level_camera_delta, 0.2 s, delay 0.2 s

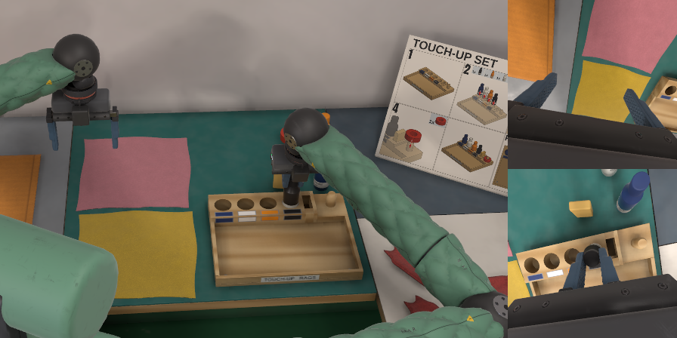R 141 1206 1371, -4 94 34, 99 0 10, 22. L -296 1110 1360, 0 100 0, 99 0 11, 110. Base. Camera 2127, 3 65 76, 100 -5 0

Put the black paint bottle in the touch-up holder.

R500506500500500500478 L500500500500500500500 B500500500
